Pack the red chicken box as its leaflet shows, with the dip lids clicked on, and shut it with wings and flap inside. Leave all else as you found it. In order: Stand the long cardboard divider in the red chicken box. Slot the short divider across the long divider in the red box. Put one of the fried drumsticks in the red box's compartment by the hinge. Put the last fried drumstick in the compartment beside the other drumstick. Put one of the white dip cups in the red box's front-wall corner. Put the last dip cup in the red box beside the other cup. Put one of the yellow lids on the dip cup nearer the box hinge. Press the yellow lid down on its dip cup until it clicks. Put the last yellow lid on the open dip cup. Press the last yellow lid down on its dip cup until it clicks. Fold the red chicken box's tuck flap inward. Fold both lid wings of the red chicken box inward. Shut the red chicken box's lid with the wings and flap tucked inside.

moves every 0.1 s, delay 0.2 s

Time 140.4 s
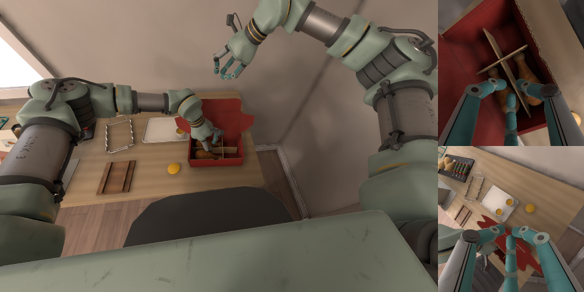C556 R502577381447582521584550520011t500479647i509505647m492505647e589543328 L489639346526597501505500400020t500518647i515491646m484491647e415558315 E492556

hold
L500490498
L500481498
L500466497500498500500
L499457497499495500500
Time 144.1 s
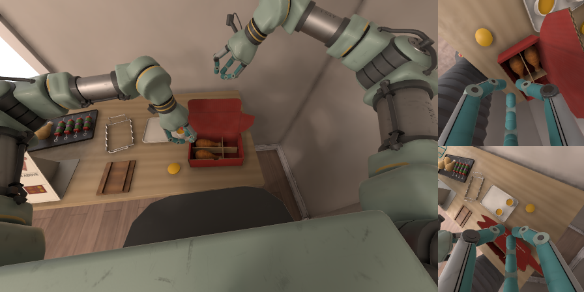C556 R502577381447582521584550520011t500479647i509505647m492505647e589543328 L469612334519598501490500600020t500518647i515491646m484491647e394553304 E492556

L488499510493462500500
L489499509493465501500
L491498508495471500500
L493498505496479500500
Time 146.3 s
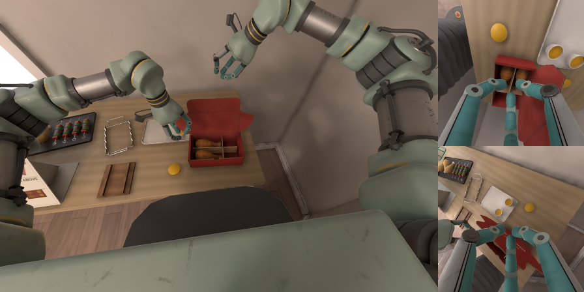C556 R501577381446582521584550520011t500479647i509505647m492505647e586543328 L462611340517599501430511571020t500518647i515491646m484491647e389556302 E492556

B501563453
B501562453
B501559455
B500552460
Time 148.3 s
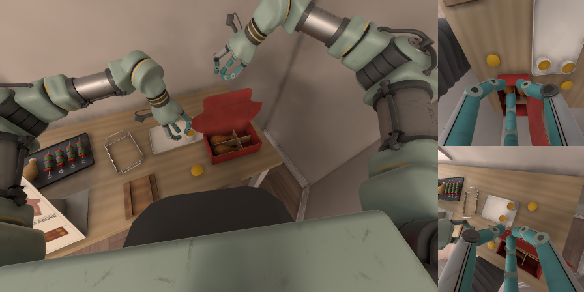C556 R502577381447582521584550520011t500479647i509505647m492505647e589543328 L463612340518598501430512571020t500518647i515491646m484491647e392556303 E492556

Lt500504499i503499500m497498500
Li505498501m493496502
Lt500504499i505497501
Lt500506500i505497501m493496502
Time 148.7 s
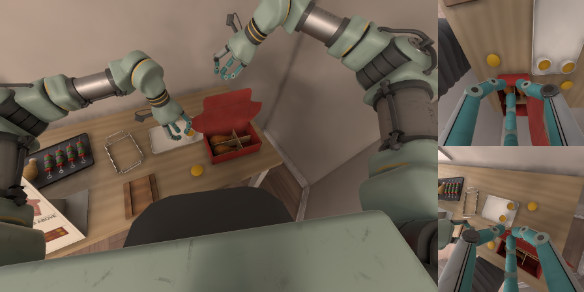C556 R502577381447582521584550520011t500479647i509505647m492505647e589543328 L463612340518598501430512571021t500519647i516491646m484491647e392556303 E492556

Lt500507501i505497501m493496502
Lt500507501i505497501m493496502
Lt500506501i505497501m493496502
Lt500504500i505497500m493496501
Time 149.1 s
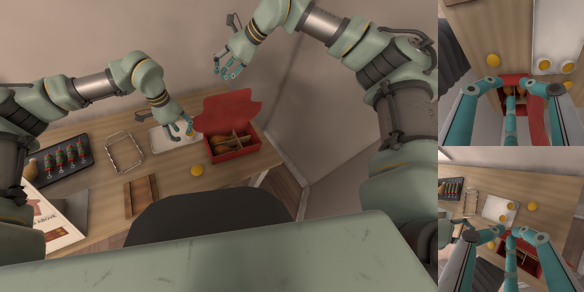C556 R502577381447582521584550520011t500479647i509505647m492505647e589543328 L463612340518598501430512571037t500526646i522487647m475486649e392556303 E492556

Li505497500m492496501
Li505497500m492496501
Li506497501m492496501
Li506497500m493495500
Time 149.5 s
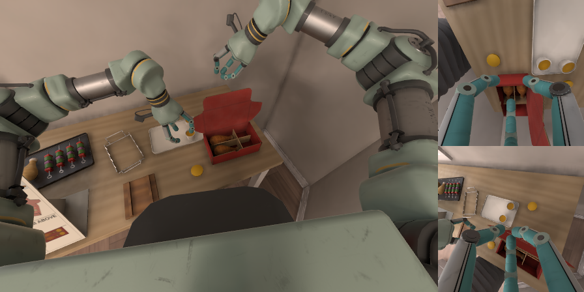C556 R502577381447582521584550520011t500479647i509505647m492505647e589543328 L463612340518598501430512571052t500532647i527484648m467481651e392556303 E492556

Li505497500m493495500
Li505497500m492495500
L498496501
L494492504i504498500m494497500
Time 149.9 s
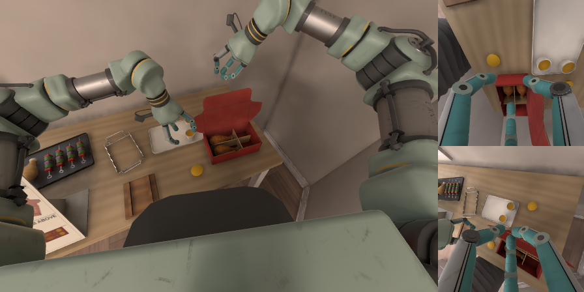C556 R502577381447582521584550520011t500479647i509505647m492505647e589543328 L463612340518598501430512571064t500532647i534481648m458475652e392556303 E492556

L488485512i504498499m494497499
L481477522m494497499
L476475534i504498500m494497499
L475479545i504497500m494497499
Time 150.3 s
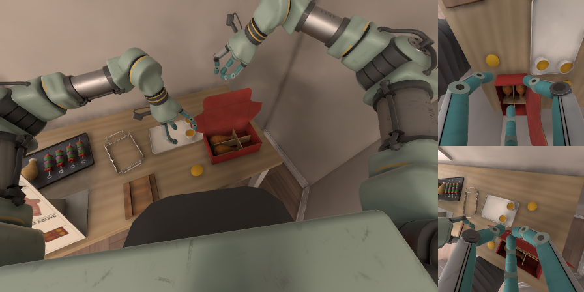C556 R502577381447582521584550520011t500479647i509505647m492505647e589543328 L461610341518598501430512571073t500532647i538478648m450471652e392555303 E492556

L481491552i504497500m494497499
L492507554i504498500m494496499
L505524551i504498499m494496498
L518538543i503498499m494496498
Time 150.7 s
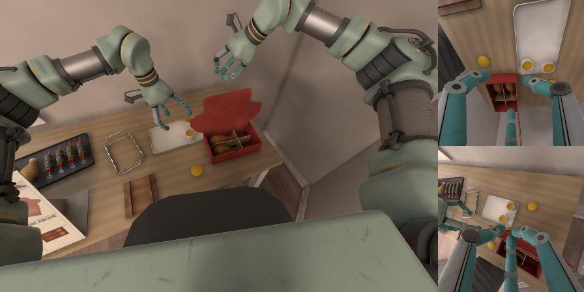C556 R502577381447582521584550520011t500479647i509505647m492505647e589543328 L454603355518598501430512571082t500532647i543475648m443468650e394549304 E492556

L527546532i503498499m494497498
L532551522
L530550513i502499500m497498499
L523547506m498498499
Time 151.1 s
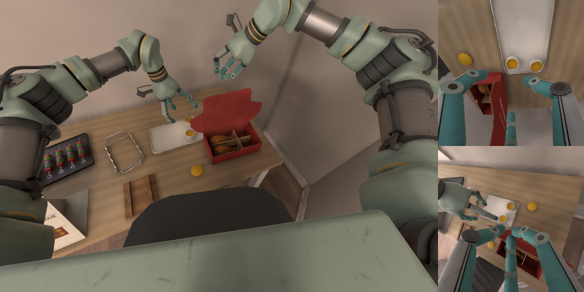C556 R502577381447582521584550520011t500479647i509505647m492505647e589543328 L457613370518598500431512571090t500532647i547473647m436463648e406554311 E492556

L515538502
L507528500m498499500
L502517499
hold
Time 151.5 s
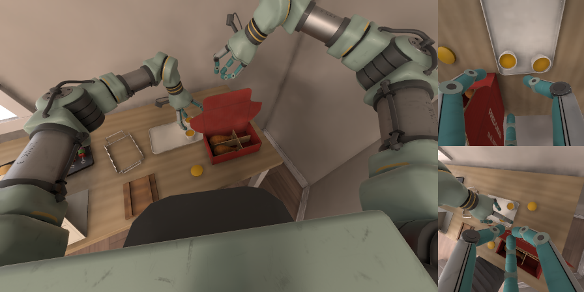C556 R502577381447582521584550520011t500479647i509505647m492505647e589543328 L465629374517598501431512571094t500532647i548472647m433461647e416563314 E492556

Lm498499499
Lm498499499
Lm498499499
hold
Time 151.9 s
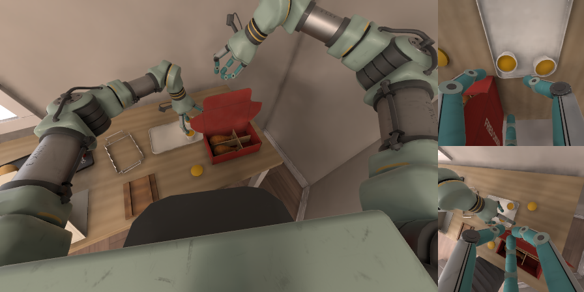C556 R502577381447582521584550520011t500479647i509505647m492505647e589543328 L466634374518598501430512571096t500532647i548472647m431460647e417566314 E492556

L500499498
L500504498
L500511498
L500522498
L499529498
L499529498
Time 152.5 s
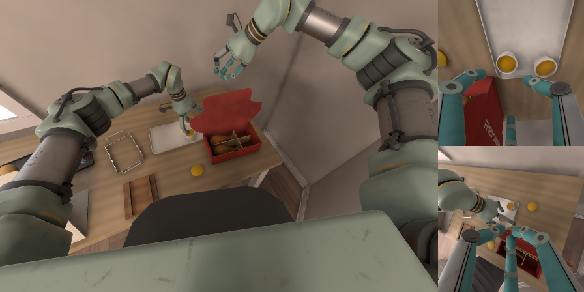C556 R502577381447582521584550520011t500479647i509505647m492505647e589543328 L466635374518598501430512571097t500532647i548472647m430459646e417567314 E492556

L499525498
L500517498
L500510498
L500504498
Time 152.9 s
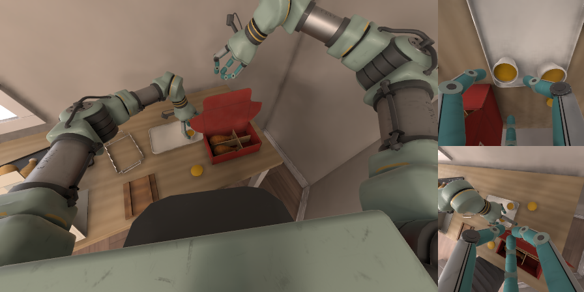C556 R502577381447582521584550520011t500479647i509505647m492505647e589543328 L466644374518598501431512571097t500532647i548472647m430459646e419572313 E492556

hold
hold
hold
Lt500498501i494503500
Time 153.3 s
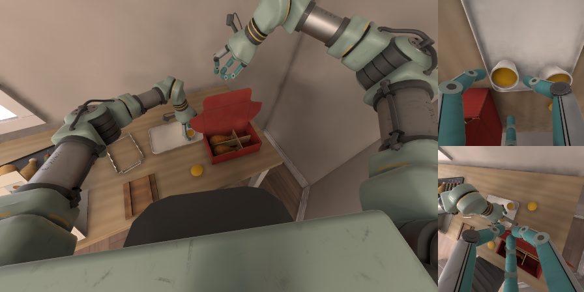C556 R502577381447582521584550520011t500479647i509505647m492505647e589543328 L466647374518598501430512571097t500532647i548472647m430459646e420574313 E492556

Lt500498502
Lt500498501i494503500
Lt500496500i495503500
Lt500495500i495503500
Lt500495500i495503500
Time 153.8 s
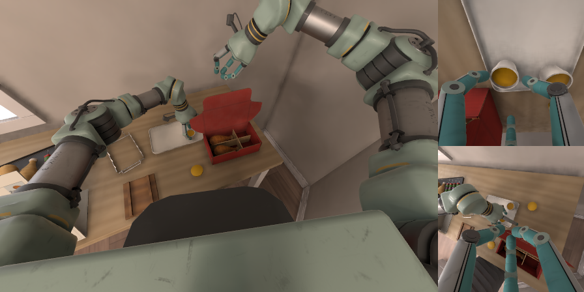C556 R502577381447582521584550520011t500479647i509505647m492505647e589543328 L466647374518598501430512571091t500530648i542475647m430459646e420574313 E492556

Lt500495499i495503499
Lt500494498i495503499
Lt500493498i495504499
hold
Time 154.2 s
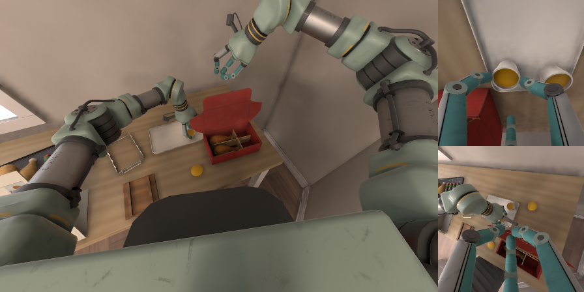C556 R502577381447582521584550520011t500479647i509505647m492505647e589543328 L466647374518598501430512571084t500525648i538477647m430459646e420574313 E492556

Lt500494498i496506499
Lt500494498i496506499
Lt500494499i497507499
hold
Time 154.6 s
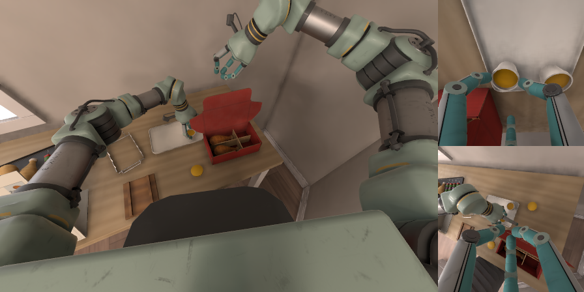C556 R502577381447582521584550520011t500479647i509505647m492505647e589543328 L466647374518598501430512571083t500522647i539477647m430459646e420574313 E492556

hold
hold
L499498498
hold
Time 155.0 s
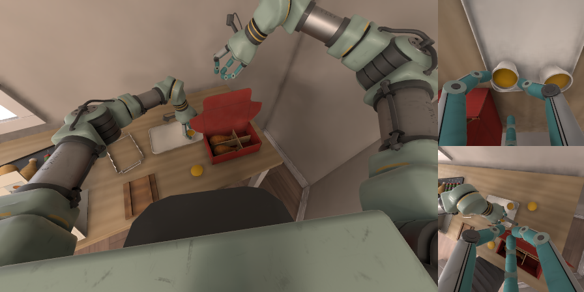C556 R502577381447582521584550520011t500479647i509505647m492505647e589543328 L466647374518598501430512571083t500521648i541478647m430459646e420574313 E492556

hold
R501498498498504500500 L499496498
R503498499496508499500 L499493498
R506498499492516498500 L499486498
R508498499488523497500 L499478498
R510498499485529497500 L499464498
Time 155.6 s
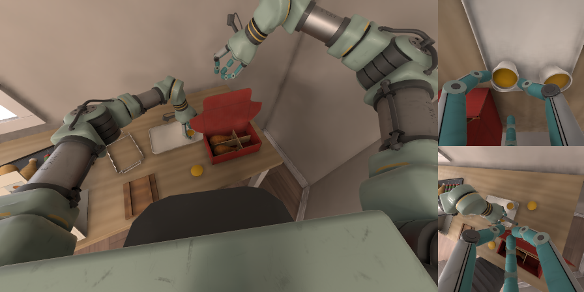C556 R502577381447582521585550517011t500479647i509505647m492505647e589543328 L466647374518598501430512571083t500521648i541478647m430459646e420574313 E492556

R511498500484533497500 L498452498
R512498500484536497500 L495441496
R513498500486537496500 L489436492
R513498499487538496500 L479434486
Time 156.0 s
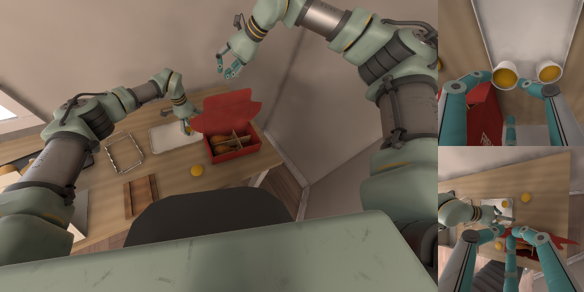C556 R506577381456587522587547485011t500479647i509505647m492505647e588540328 L466638374518598501430511571083t500521648i541478647m430459646e417568314 E492556

R513498499488538496500 L470435478
R512498500489538497500 L467440468500500500500
R512498500490539497500 L469447458
R512499500492539497500 L482464447
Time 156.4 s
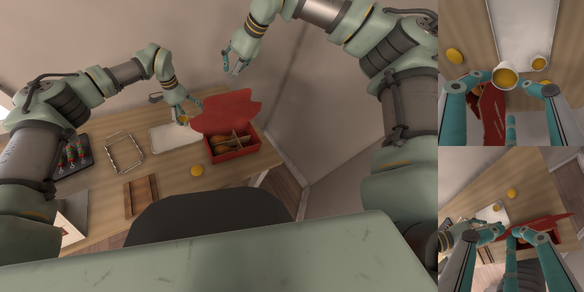C556 R510577382469592524573539444011t500479647i509505647m492505647e585536328 L461617370517598502430511571083t500521648i541478647m430459646e408556312 E492556

R512499500493539497500 L497481441
R513499500494539497500 L513503439
R514498500495539497500 L523517445e489521492
R514499500497538497500 L524523457
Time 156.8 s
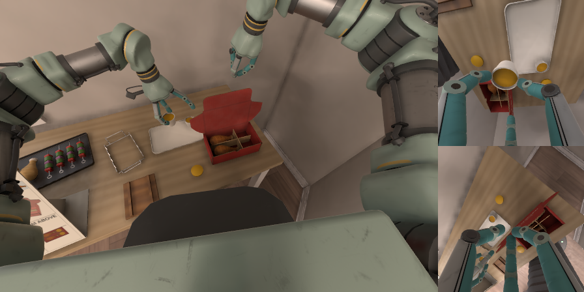C556 R515577382483595525543529415011t500479647i509505647m492505647e583532329 L454604356517598502430511571083t500521648i541478647m430459646e394549304 E492556

R512498501498536497500 L520521470
R510499500499529498500 L512513483
R507499499500521498500
R504499498500512499500
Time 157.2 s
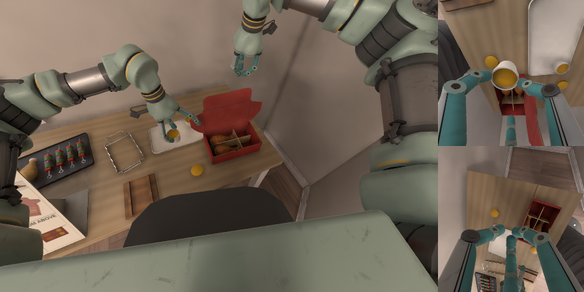C556 R519576383497597524505525403011t500479647i509505647m492505647e579529330 L461610341517598502430511571083t500521648i541478647m430459646e391554302 E492556

hold
hold
R500498499
hold
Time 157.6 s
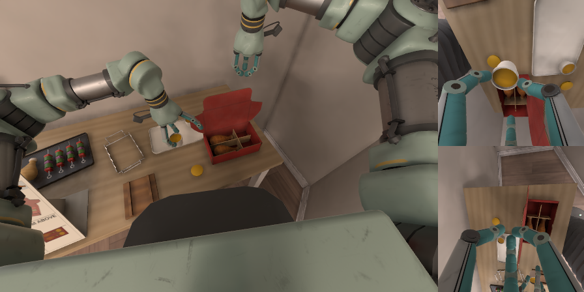C556 R521577383503597524486524404011t500479647i509505647m492505647e578529330 L462612339517598502430511571083t500521648i541478647m430459646e391556302 E492556

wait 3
R501499499 L500499499
hold
hold
R501499498 B500500502
B500498508
B499495518
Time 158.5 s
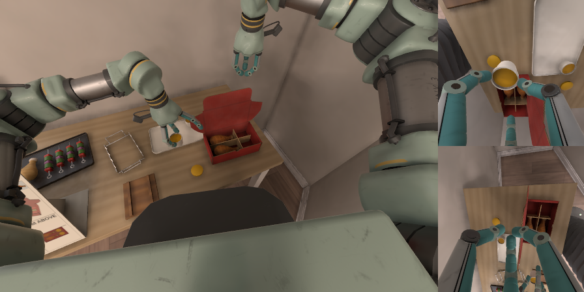C556 R521576383503597524486524404011t500479647i509505647m492505647e578528330 L462612339517598501430511571083t500521648i541478647m430459646e391556302 E492556

B498493529
B498491539
R501498498 L501498498 B498488548
B497486556
